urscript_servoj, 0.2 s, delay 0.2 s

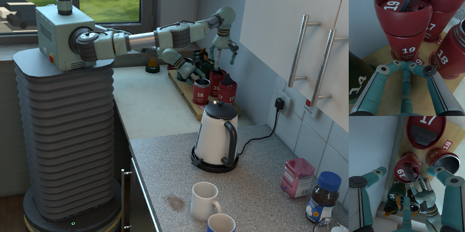R joints 101 32 -94 47 -117 111 5, 663 -328 1067, 10 8 -99, -89 44 -5, 97, tips 0 -57 147, 49 28 147, -49 28 147. L joints 66 -8 -78 59 -140 41 -57, 628 -266 919, 46 -69 -56, -57 -71 41, 0, tips 0 5 146, 8 -5 146, -8 -5 146. Torso joints 381. Base. Camera -566 -1697 1827, 50 70 -51, 83 -55 6
servoj([1.7655, 0.5600, -1.6465, 0.8175, -2.0508, 1.9335, 0.0909]) # right
rq_move(81) # right
set_thumb([0.000, -0.057, 0.147]) # right
set_index([0.049, 0.028, 0.147]) # right
set_middle([-0.049, 0.028, 0.147]) # right
servoj([1.1585, -0.1363, -1.3619, 1.0330, -2.4448, 0.7081, -0.9872]) # left
rq_move(255) # left
set_thumb([0.000, 0.005, 0.146]) # left
set_index([0.008, -0.005, 0.146]) # left
set_middle([-0.008, -0.005, 0.146]) # left
set_torso([0.381])
set_base([0.000, 0.000, 0.0000])

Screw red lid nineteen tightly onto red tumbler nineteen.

servoj([1.7061, 0.5547, -1.6273, 0.8203, -2.0482, 1.8719, 0.1263]) # right
set_thumb([0.000, -0.056, 0.147]) # right
rq_move(254) # left
set_thumb([0.000, 0.003, 0.144]) # left
set_index([0.004, -0.003, 0.144]) # left
set_middle([-0.004, -0.004, 0.145]) # left
set_base([0.000, 0.000, 0.0001])
